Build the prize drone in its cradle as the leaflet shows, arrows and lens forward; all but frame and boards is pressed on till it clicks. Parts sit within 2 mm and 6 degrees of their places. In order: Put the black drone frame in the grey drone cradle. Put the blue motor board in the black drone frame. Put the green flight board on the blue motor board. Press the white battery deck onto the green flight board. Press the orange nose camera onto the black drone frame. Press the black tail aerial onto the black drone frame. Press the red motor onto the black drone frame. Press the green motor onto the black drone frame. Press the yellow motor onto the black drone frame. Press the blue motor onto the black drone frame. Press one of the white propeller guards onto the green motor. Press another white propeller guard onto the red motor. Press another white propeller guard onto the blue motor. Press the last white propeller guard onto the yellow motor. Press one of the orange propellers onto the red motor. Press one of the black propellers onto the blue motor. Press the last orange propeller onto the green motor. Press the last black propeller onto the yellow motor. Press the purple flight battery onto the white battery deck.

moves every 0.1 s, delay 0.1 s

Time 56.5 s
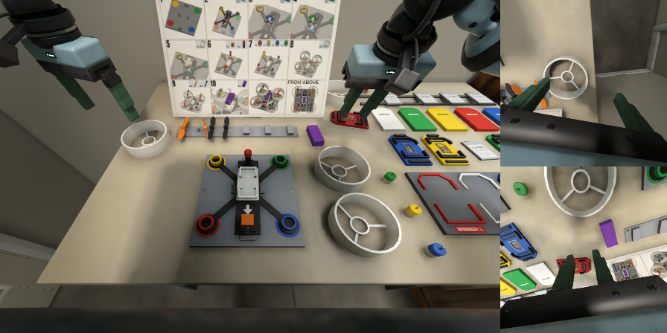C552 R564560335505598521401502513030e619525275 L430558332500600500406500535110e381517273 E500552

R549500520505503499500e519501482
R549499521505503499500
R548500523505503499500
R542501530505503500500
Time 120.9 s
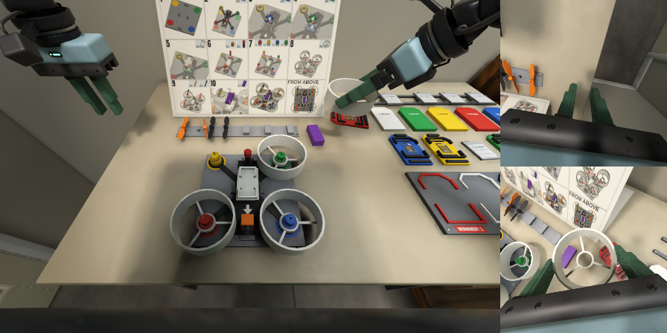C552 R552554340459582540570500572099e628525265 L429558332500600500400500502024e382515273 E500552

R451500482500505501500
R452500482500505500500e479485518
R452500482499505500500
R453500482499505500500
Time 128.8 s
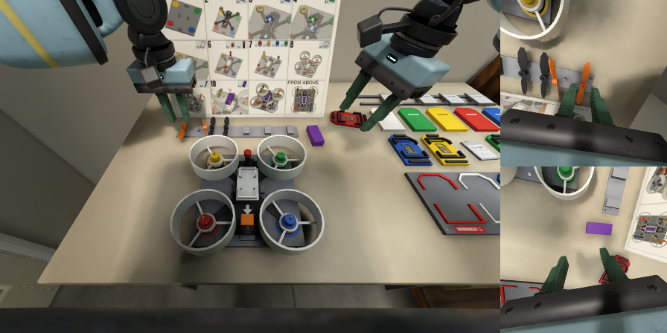C552 R561558328488599503455491589055e621521272 L460571342500600500400500502024e403518289 E500552

R548500510499475489500e504497495
R540500508499479490500
R523499505500488494500
R508500502
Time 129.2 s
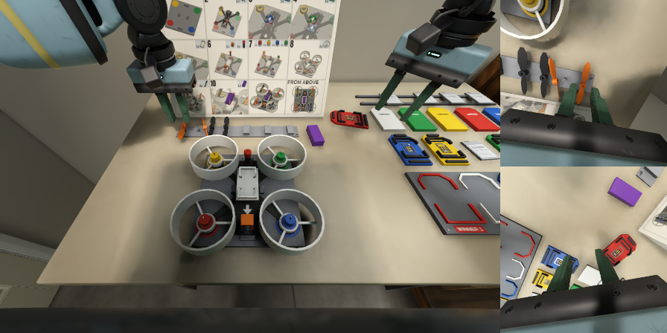C552 R578558331500600499430500572040e623520270 L460571342500600500400500502024e403518289 E500552

hold
hold
L501506500500499500500
L501512500
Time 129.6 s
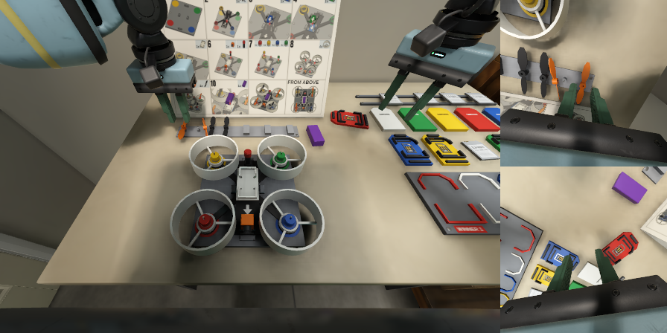C552 R578558331500600500430500571040e623520270 L460572342500600500400500501024e403519289 E500552

L501513500
L500510500
L500506499
L500503499
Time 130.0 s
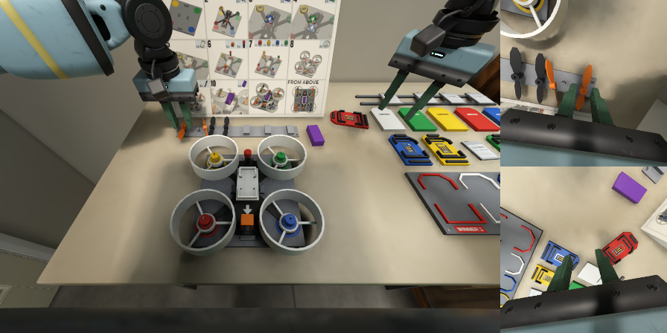C552 R578558331500600500430500571040e623520270 L460576342500600500400500501024e403521289 E500552

hold
L500501500
L500501500500500500476
hold
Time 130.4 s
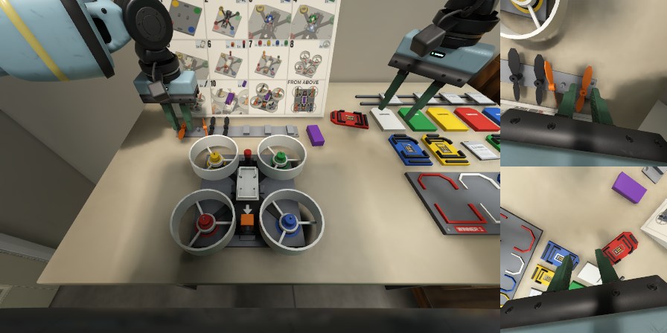C552 R578558331500600500430500571040e623520270 L460576342500600500400500501016e403521289 E500552

hold
hold
L500495500
L500487500
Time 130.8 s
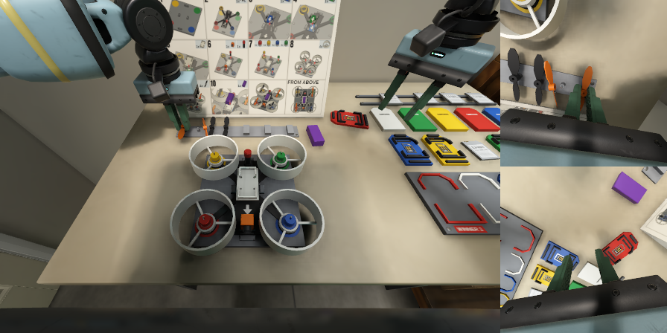C552 R578558331500600500430500571040e623520270 L460576342500600500400500501011e403521289 E500552

L503480495
L507476484e497483493
L511479471
L515486460
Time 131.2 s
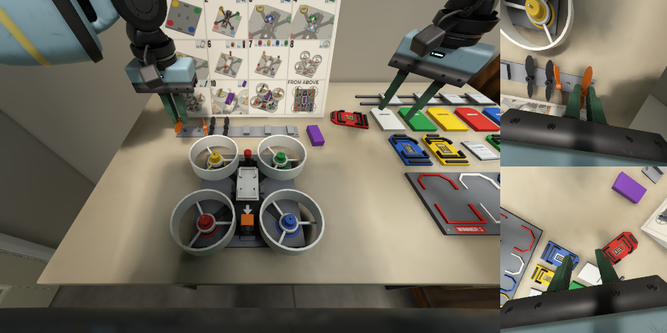C552 R578558331500600500430500571040e623520270 L463567335500600500400500501011e402515287 E500552

L517493454
L518496452
L519497451e497490494
L519497451e500488495
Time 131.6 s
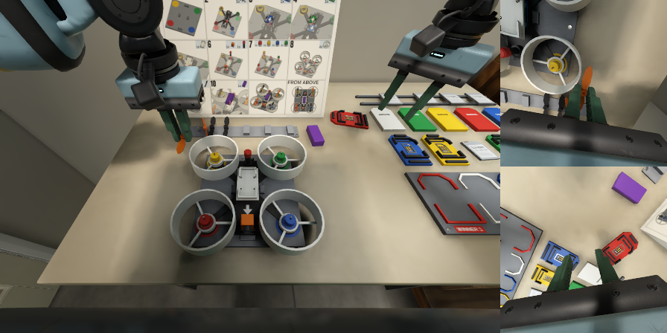C552 R578558331500600500430500571040e623520270 L470564314500600501400500501011e399511284 E500552

L519497451e503489497
L519497452e506490499
L519498451
L519499451e513498506
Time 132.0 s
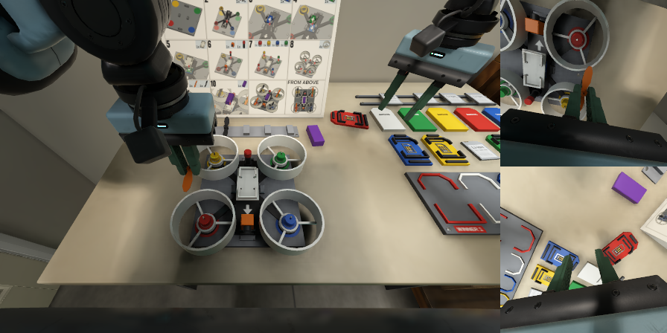C552 R578558331500600500430500571040e623520270 L478563292500600500400500501011e401506283 E500552

L516504459e513502508
L510511475
L505512487
L502507495
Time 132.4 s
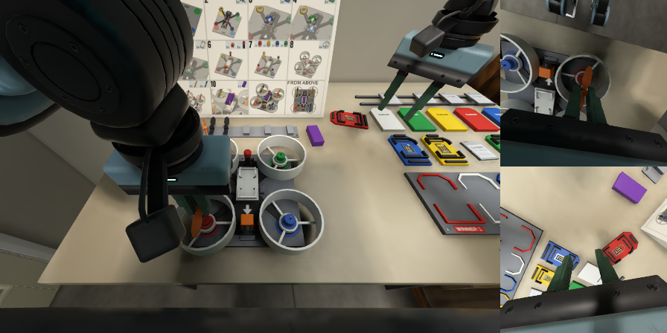C552 R578558331500600500430500571040e623520270 L483567280500600500400500501011e406507286 E500552

L501503498
hold
hold
hold
L500502500501500500500
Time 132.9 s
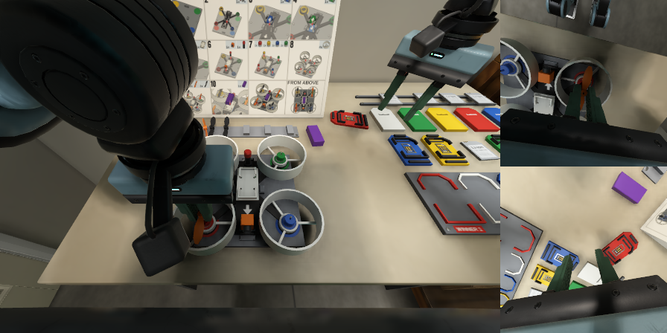C552 R578558331500600500430500571040e623520270 L483567279500600500400500501011e406508286 E500552

L500504500
L500507500
L500509500
L500506500
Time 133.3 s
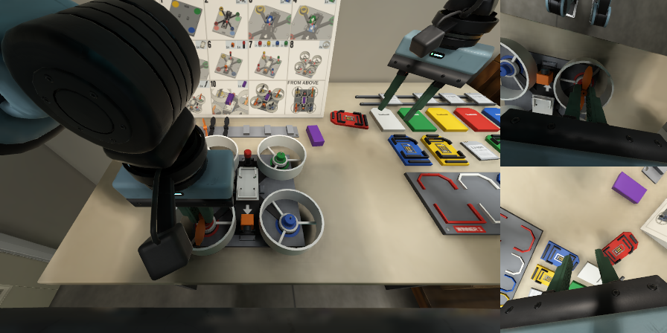C552 R578558331500600500430500571040e623520270 L483570279500600501400500501011e406509287 E500552

hold
hold
L500506500
L500511500
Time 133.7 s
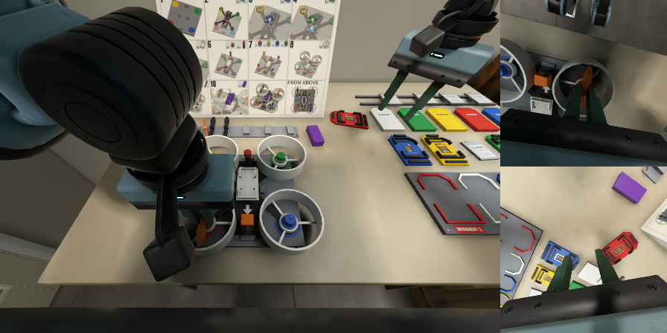C552 R578558331500600500430500571040e623520270 L483571279500600501400500501011e406510287 E500552

L500510500
L500509500
L500504500
L500499500
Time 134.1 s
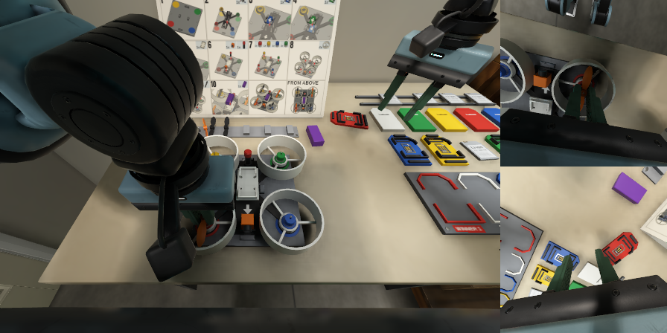C552 R578558331500600500430500571040e623520270 L483571279500600501400500501011e406510287 E500552

L500498500
hold
L500498500
hold
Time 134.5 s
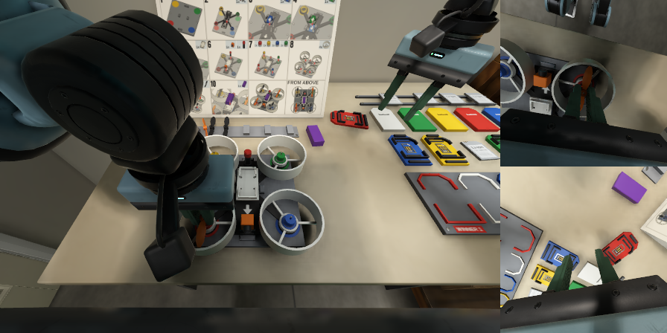C552 R578558331500600500430500571040e623520270 L483571279500600500400500501011e406510287 E500552

hold
L500501500
L500502500500500499513
hold
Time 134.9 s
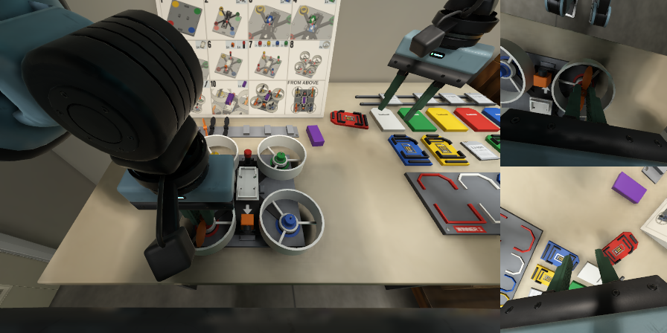C552 R578558331500600500430500571040e623520270 L483571279500600500400500501018e406510287 E500552

hold
hold
L500499500
L500490500
L500482502
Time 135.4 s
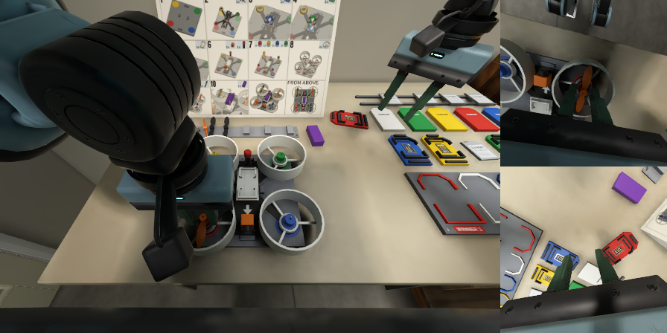C552 R578558331500600500430500571040e623520270 L483569279501600500400501501024e406509287 E500552

L501485515
L502491530e500500500
L502497541e503504503
L502499547e506506505
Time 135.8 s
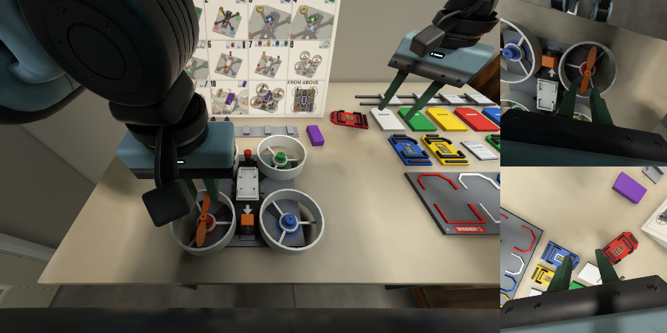C552 R578558331500600500430500571040e623520270 L484565290501600500400501501024e406509287 E500552

L502500549
L502500549
L502501549
L502501550
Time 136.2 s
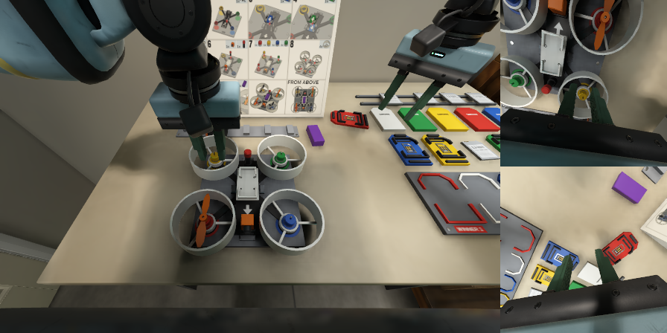C552 R578558331500600500430500571040e623520270 L485564312501600500400501501024e410513290 E500552

L503501549e519504508
L503501548e522503508
L503502548e524507509
L502506544e525508509
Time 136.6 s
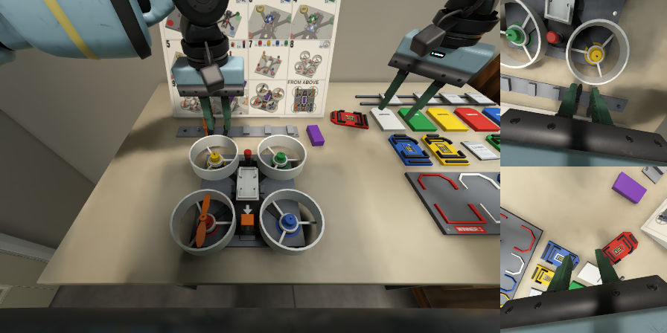C552 R578558331500600500430500571040e623520270 L486565334501600500400501501024e420516294 E500552

L501512529500501501500
L501517513
L501512504501500500500
L500505501
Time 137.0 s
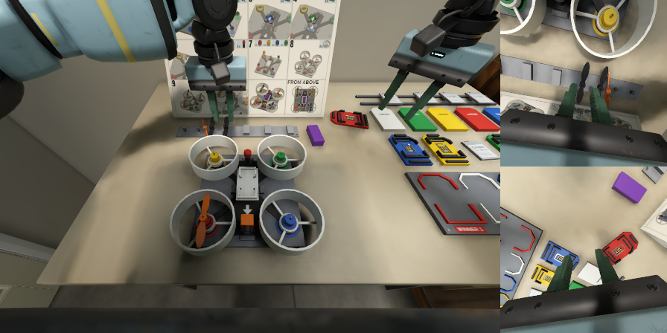C552 R578558331500600500430500571040e623520270 L486570342500600499400500502024e425519296 E500552

hold
hold
hold
L501505500
L502511500
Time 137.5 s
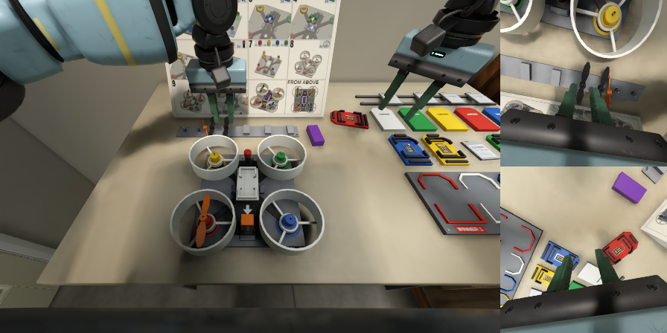C552 R578558331500600500430500571040e623520270 L487572342500600500400500502024e424520296 E500552

L502513499
L501510500
L500506500
L500503500
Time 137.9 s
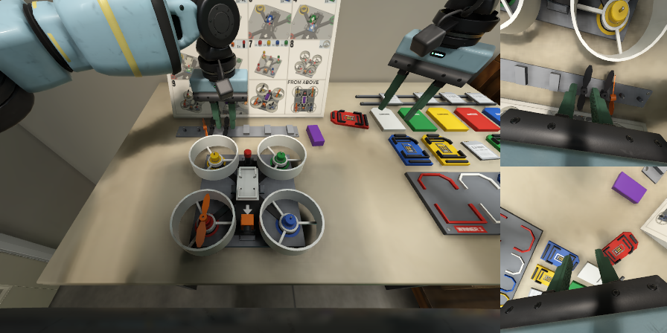C552 R578558331500600500430500571040e623520270 L487576342500600500400500502024e424522296 E500552

hold
hold
L500500500500500500476
hold
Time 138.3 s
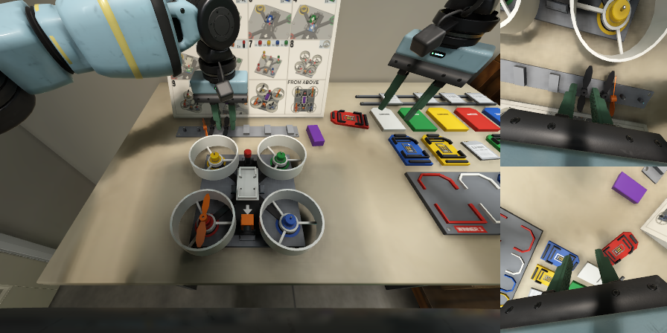C552 R578558331500600500430500571040e623520270 L487576342500600500400500502015e424522296 E500552

hold
hold
L500499500
L500492500
L500483499
